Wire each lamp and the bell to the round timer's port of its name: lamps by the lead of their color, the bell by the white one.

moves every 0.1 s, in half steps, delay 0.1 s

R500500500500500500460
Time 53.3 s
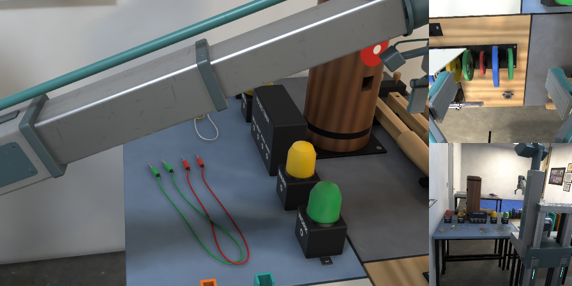C533 R583596410500600500483500599096e560548409

R490504501500498500460
R474510503500494498460
R444522507502486496500
R413534511502478496460
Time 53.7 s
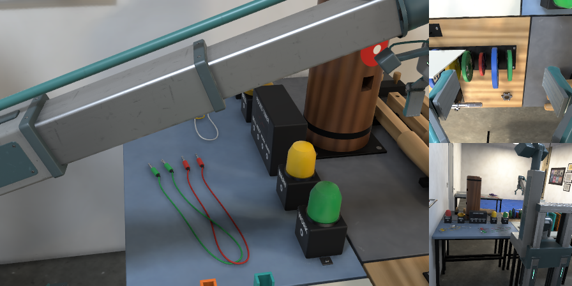C533 R579597411501600500480500598080e555550410

R389544515501472494460
R379550516501468494462
R378552522503466492500
R380554528503464494500
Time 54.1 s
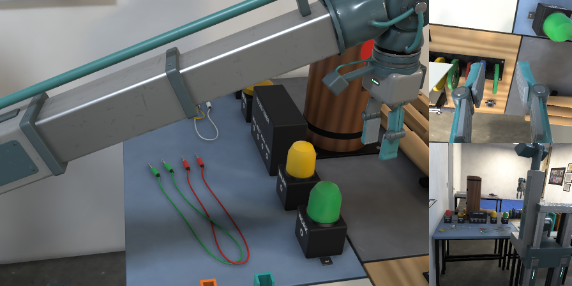C533 R559606414505600502463500593028e533558411

R385556539503464494500
R390558551503462494500
R398560562505460493500
R404560572505458491500
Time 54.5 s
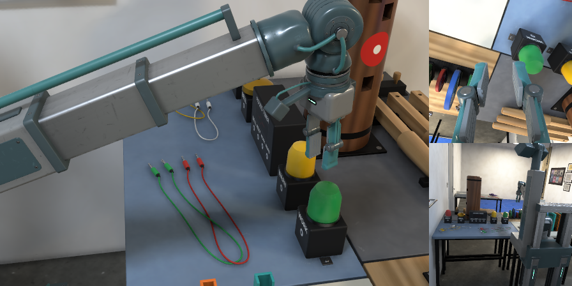C533 R540616421508600506443500582028e512568416

R413560581507458493500
R422560588507458493500
R429562595507458493500
R433562601507458493500
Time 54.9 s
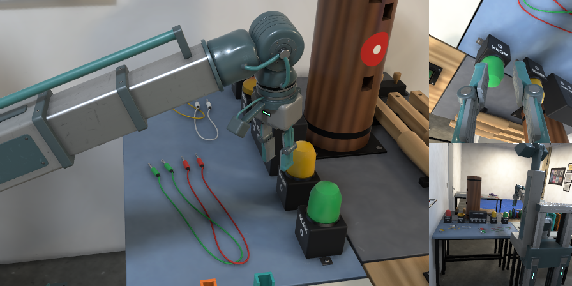C533 R525626436510599512424500565028e496578425

R436562603510458495500
R436562603510456495500
R436562603510456497500
R436560603510456497500
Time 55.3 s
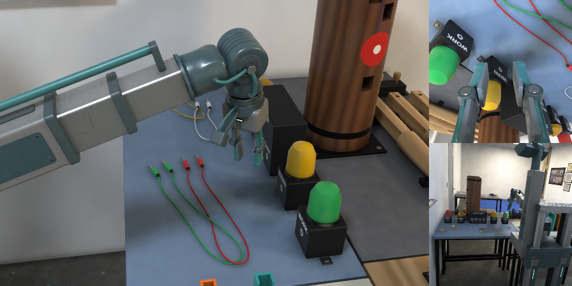C533 R514637454509598519410500543028e486588436

R436560603512458497500
R436560603512458497500
R436562603512458497500
R438562603510458499500
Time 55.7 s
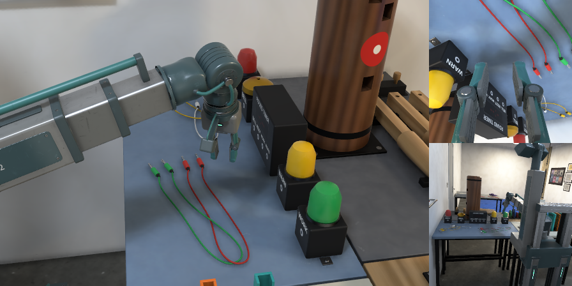C533 R503648472505596527402500518028e477598447

R436562603510458499500
R436560603510456501500
R436560603512456501500
R436560603512456501500
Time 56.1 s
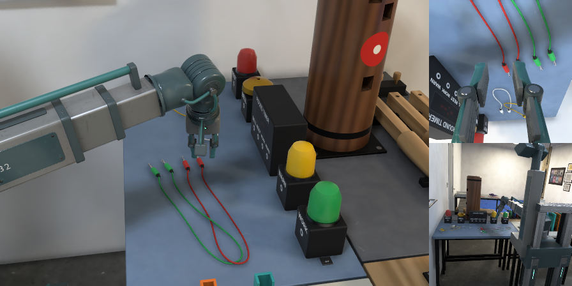C533 R491659490497594533400500492028e471608459

R435562601510458501500
R435560601510458503500
R437566597510458503500
R444574590508458503500
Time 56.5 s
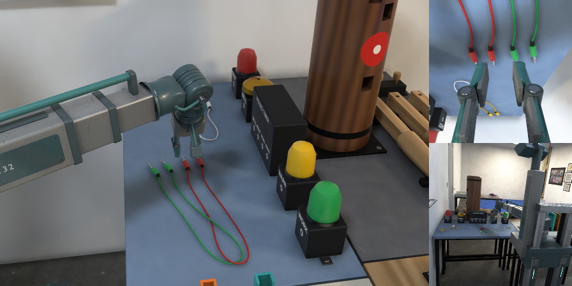C533 R480670508487592537406500467028e467618472

R456574567506462503500
R474566541504472502500
R489546515502482502500
hold
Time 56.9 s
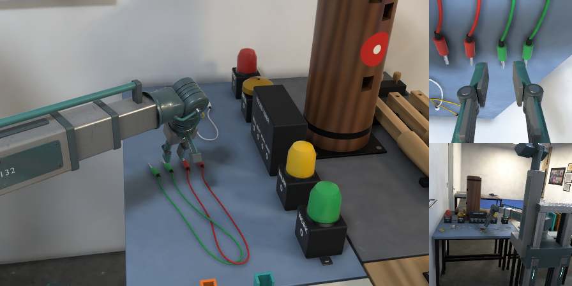C533 R474681517479591536413500450028e467629480

hold
R500500500
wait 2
R497506506
R489518515
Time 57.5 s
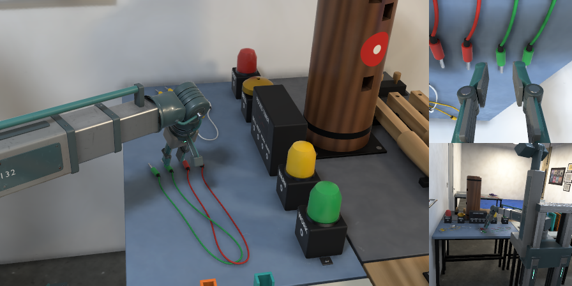C533 R474683517478591536414500449028e467630480

R484532524
R481542528
R484546526
R490542517
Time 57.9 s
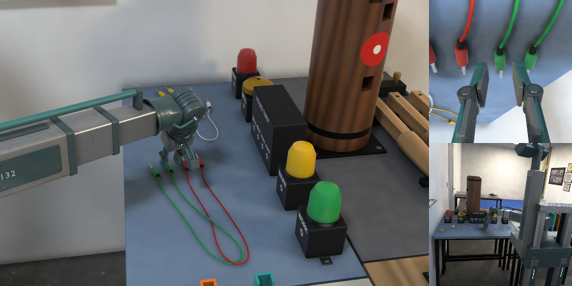C533 R471689521478591536414500449028e465635484

R495530509
hold
hold
R500500500500500500472
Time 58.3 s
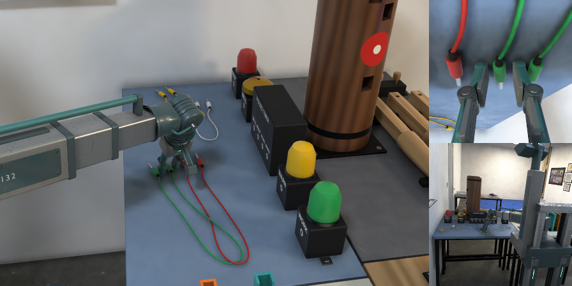C533 R470693522478591536414500449028e464638485

hold
hold
hold
hold
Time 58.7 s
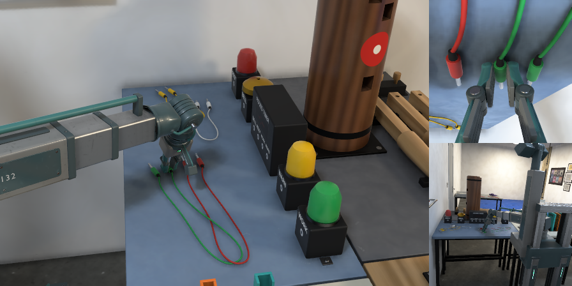C533 R470693522478591536414500449013e464638485

hold
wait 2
R502482502500502500500
R506460501500506500500
R519428506500520500500
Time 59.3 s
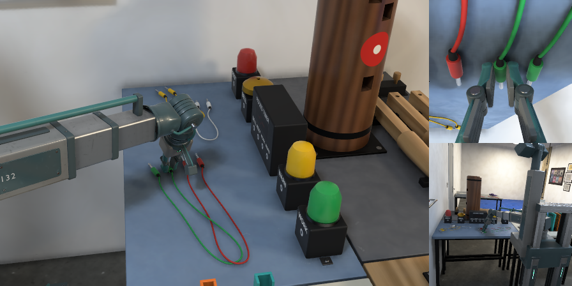C533 R471691522478591536414500449013e464636485

R529414509500532500500
R535428513500542500500
R537458512502546500500
R535484511502548500500
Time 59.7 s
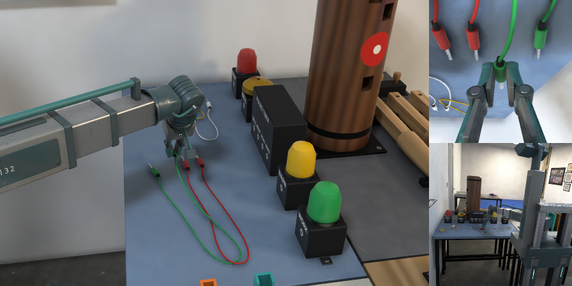C533 R475678524486591539406500467013e465626485

R535496511502548500500
R533500511500548500500
R533502511500548500500
R533502511500548500500
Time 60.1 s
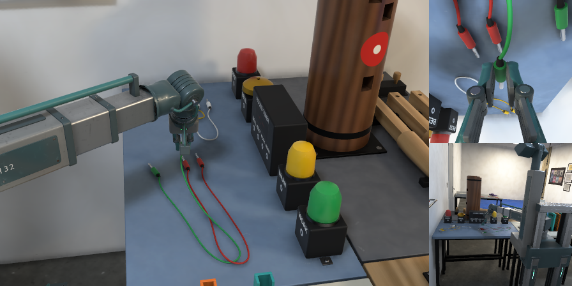C533 R481677526497591542400500495013e464626485

R535502511500548500500
R535500511500548498500
R535500511500548498500
R533500511500548500500
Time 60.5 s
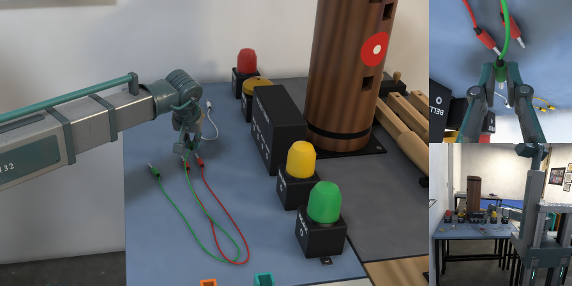C533 R488678528510591541403500524013e463626488

R533500511500548500500
R533502511500550500500
R533502509500550500500
R533502509500548500500
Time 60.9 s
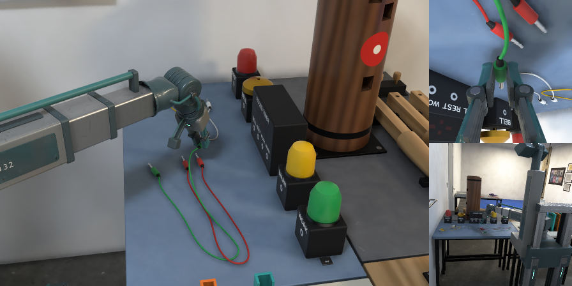C533 R493678529521591536414500551013e463626492

R533500509500548500500
R533500509500548500500
R533500509500548500500
R533502509500548500500
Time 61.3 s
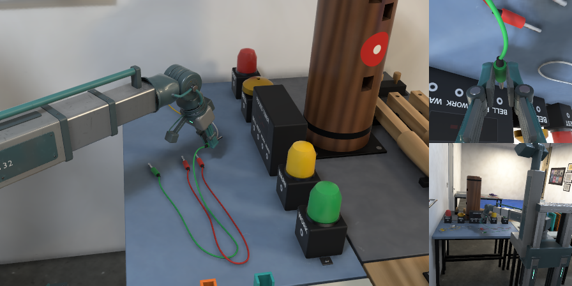C533 R499678531531591529432500574013e464626498

R533502511500548500500
R533502511500548498500
R533502509500548498500
R537510508500546500500
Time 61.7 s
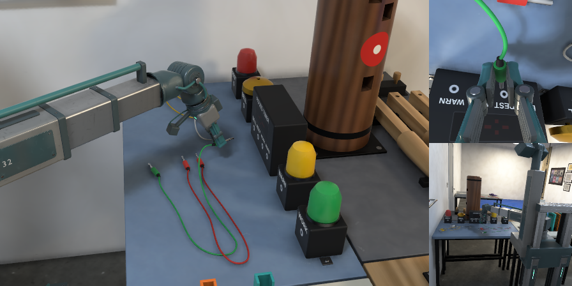C533 R505678533538591519456500590013e466626505

R541518508500544500500
R543528510500534500500
R541532508500524500500
R526524503500514500500
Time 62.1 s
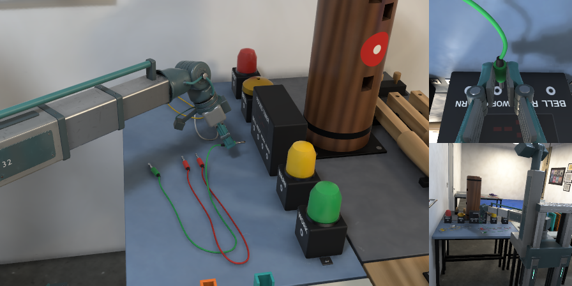C533 R512682534542590509479500598013e472630512

R514512501
hold
hold
R510500501
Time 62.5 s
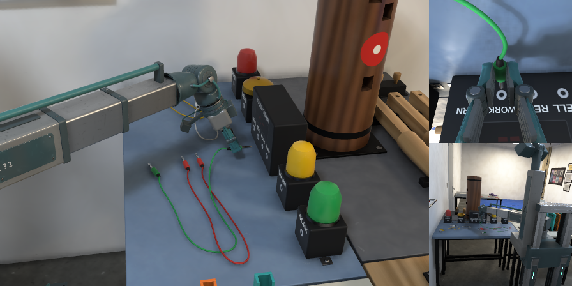C533 R515684535542590507483500599013e474631512

R522500504
R537500504
R543500506
R539500504500502500500
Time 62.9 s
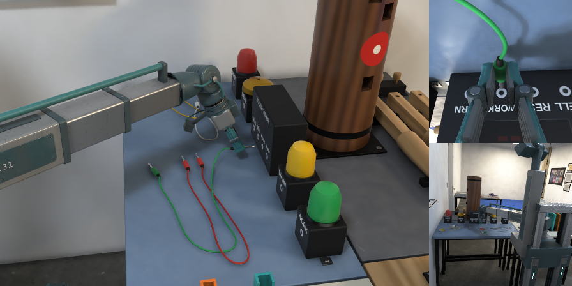C533 R519684535542591507483500599013e478631513

R531498505
R529498505
R531500505
R537502506500500498500
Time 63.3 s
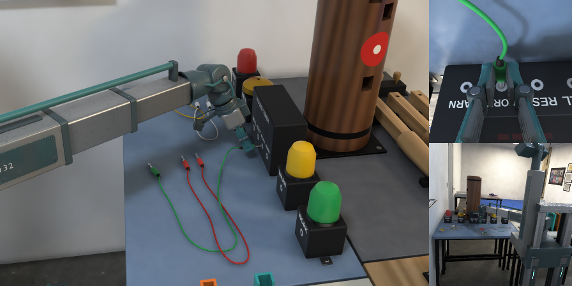C533 R524684536542591507484500599013e484631515

R539502506
R539502506500500496500
R539502506
R529502505
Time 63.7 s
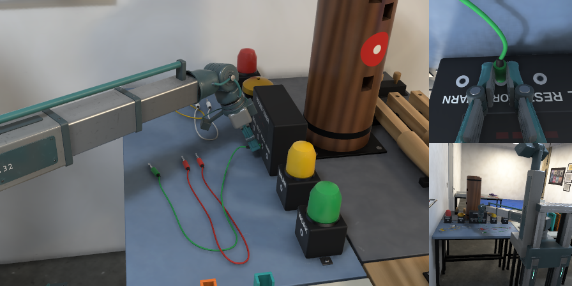C533 R529684537542591506484500599013e488631516

hold
R516502502
R508500501502500496500
R502500502502500498500
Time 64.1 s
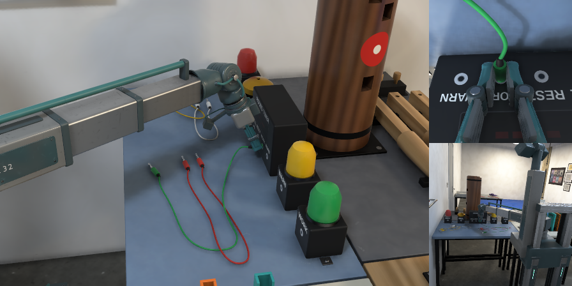C533 R529684537541591506484501599013e488631516

R498500500
hold
hold
R500500498500500500515
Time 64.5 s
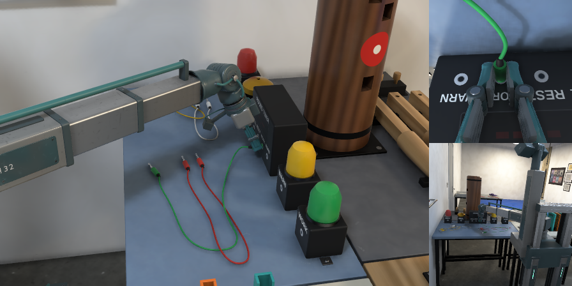C533 R529684537542591507484500599013e488631516

hold
hold
hold
hold
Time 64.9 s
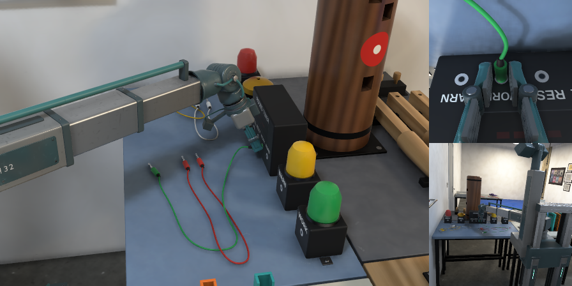C533 R529684537542591507484500599028e488631515

hold
R496490500
R490472499500498500500
R472450497500490500500
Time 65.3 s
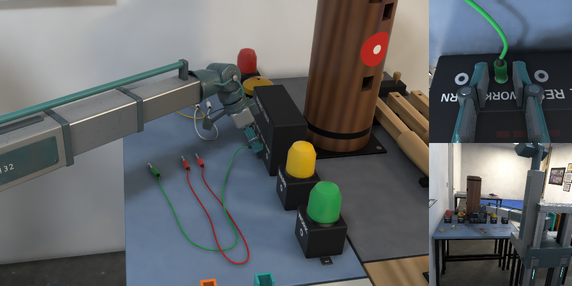C533 R529682537542591507484500599028e487630515

R449430491500476500500
R434434486500464500500
R436454482500456500500
R444482481500452500500
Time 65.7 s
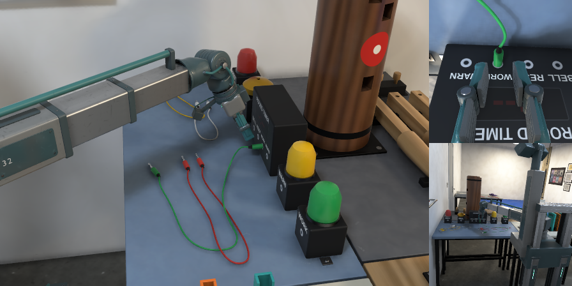C533 R519672535540591514466500594028e479621509

R450498481500452500500
R452504481500452500500
R452506481500452500500
R452506481500452500500
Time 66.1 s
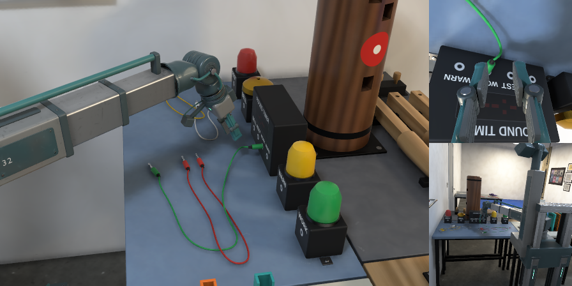C533 R510672531534591525441500580028e473621500

R450506479500452500500
R450504479500452500500
R450504479500452500500
R452506479500452500500
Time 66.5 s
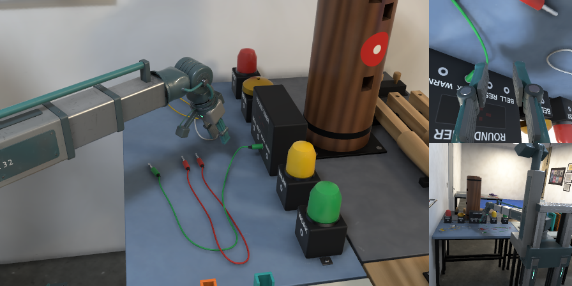C533 R502673528526591534420500560028e469621492

R450506479500452500500
R450506479500452500500
R450504479500452500500
R450506479500452502500
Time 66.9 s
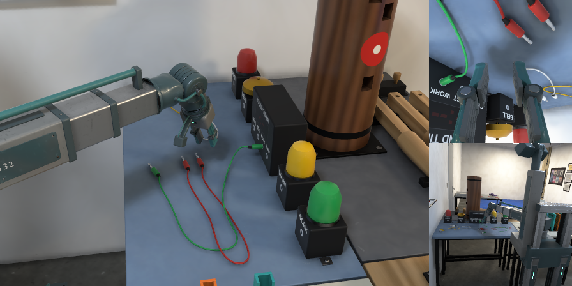C533 R493674524515591540406500535028e466622485

R452506479500450502500
R452506479500450500500
R452506479500452500500
R450506479500452500500
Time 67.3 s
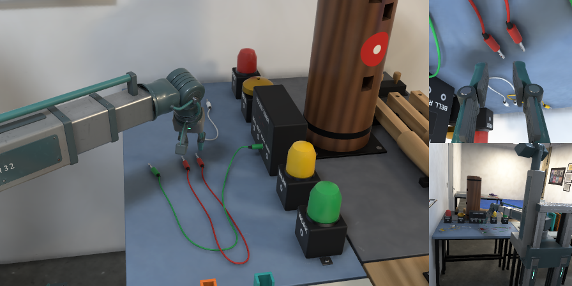C533 R485675520503590542400500506028e464623480

R450506477500452500500
R450506477500452500500
R450506477500452500500
R450510477498452500500
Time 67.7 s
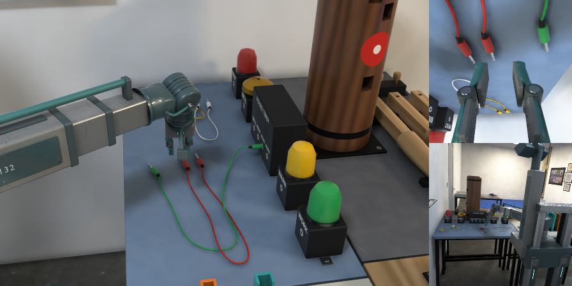C533 R476676516491590542403501477028e462624477

R450516477498452500500
R452526479500458500500
R460536484500468502500
R473534489500478502500
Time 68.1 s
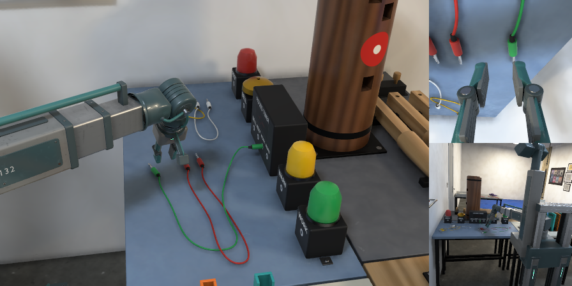C533 R467680512480591538412500453028e459627475

R485522493
R494508497500496500500
hold
hold
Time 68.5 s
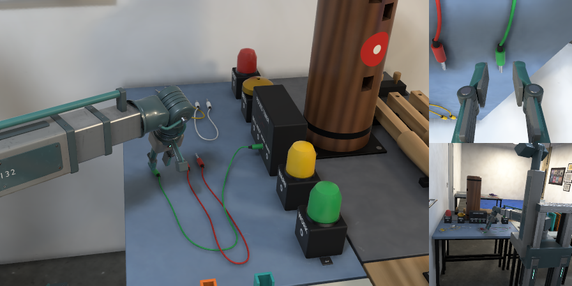C533 R465682511478591537414500449028e459630475

hold
R495512511
R488524521
R483538528
R483546528
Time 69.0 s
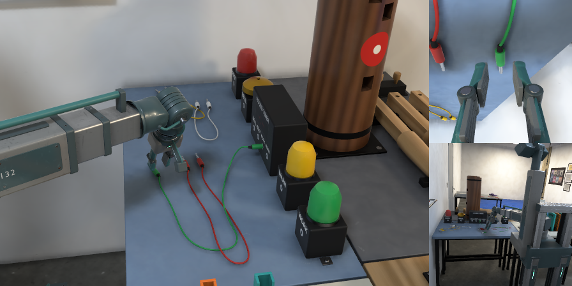C533 R464685514478591537414500449028e457632477

R488544519
R493538513
R497524506
hold
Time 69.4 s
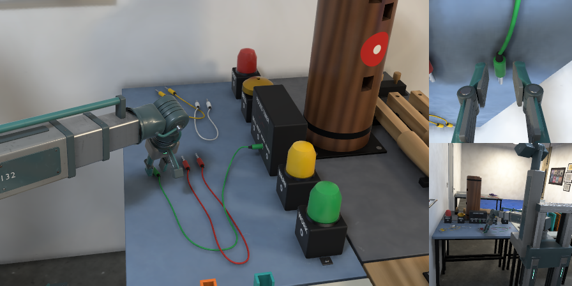C533 R462692517478591536414500449028e456638480

hold
R500500500500500500472
hold
hold
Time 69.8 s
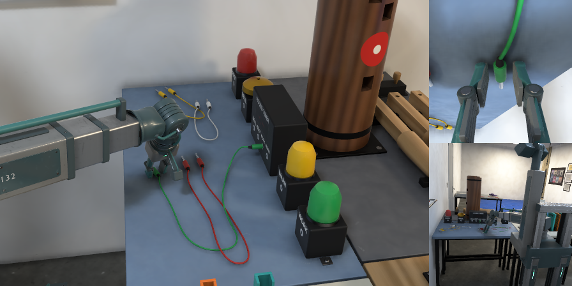C533 R462693517478591537414500449027e456638480

hold
hold
hold
hold
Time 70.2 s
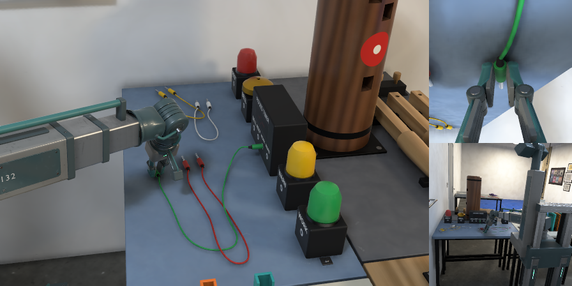C533 R462693517478591537414500449013e456638480

hold
R502482498500502500500
R504460496500508500500
R515428485500520500500
R526412473500532500500
